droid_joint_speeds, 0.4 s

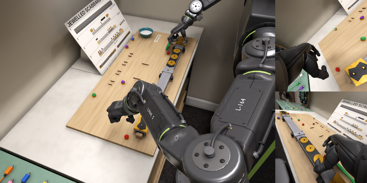R joints 60 88 -95 117 120 -25 -26, 373 -272 91, -19 41 -89, 87 50 4, 31, tips 12 9 91, 13 69 91, 5 37 61, -8 34 54, -18 33 49. L joints 73 82 -96 131 38 -55 67, 431 297 128, 0 0 -100, -100 0 0, 22, tips 14 -15 90, 13 -64 91, 5 -36 62, -8 -34 55, -17 -33 50. Torso joints 734. Base. Camera 190 703 744, 28 -64 -71, -93 -37 -3

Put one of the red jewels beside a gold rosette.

[0.01, 0.03, 0.03, 0.03, -0.02, -0.03, 0.04, 0.61, 0.000, 0.000, 0.000, 0.000, 0.000, 0.000, 0.000, 0.000, 0.000, 0.000, 0.000, 0.002, 0.000, 0.000, 0.000, 0.00, 0.00, 0.00, 0.00, 0.00, 0.00, 0.00, 0.72, 0.000, 0.000, 0.000, 0.000, 0.000, 0.000, 0.000, 0.000, 0.000, 0.000, 0.000, 0.000, 0.000, 0.000, 0.000, 0.000, 0.000, 0.000, 0.000]
